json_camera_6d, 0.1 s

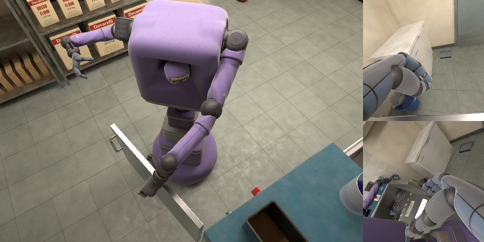R -498 -283 1306, 94 33 -12, -34 94 -9, 83, tips 17 -11 104, 26 92 107, 7 92 107. L -157 296 1066, -28 38 88, 48 -74 47, 0, tips 17 -36 105, 26 -44 106, 7 -44 106. Camera 2065, -3 -54 -84
{"right": {"position": [-0.498, -0.283, 1.306], "rotation": [-0.082, -0.121, -0.989, -0.343, 0.935, -0.086], "gripper": 0.083, "thumb": [0.017, -0.011, 0.104], "index": [0.026, 0.092, 0.107], "middle": [0.007, 0.092, 0.107]}, "left": {"position": [-0.157, 0.296, 1.066], "rotation": [-0.832, -0.554, -0.019, 0.482, -0.739, 0.471], "gripper": 0.000, "thumb": [0.017, -0.036, 0.105], "index": [0.026, -0.044, 0.106], "middle": [0.007, -0.044, 0.106]}}

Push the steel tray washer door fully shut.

{"right": {"position": [-0.499, -0.283, 1.307], "rotation": [-0.082, -0.121, -0.989, -0.344, 0.935, -0.086], "gripper": 0.083, "thumb": [0.017, -0.011, 0.104], "index": [0.026, 0.092, 0.107], "middle": [0.007, 0.092, 0.107]}, "left": {"position": [-0.154, 0.291, 1.069], "rotation": [-0.838, -0.545, -0.024, 0.470, -0.745, 0.474], "gripper": 0.000, "thumb": [0.017, -0.039, 0.104], "index": [0.026, -0.042, 0.105], "middle": [0.007, -0.044, 0.107]}}
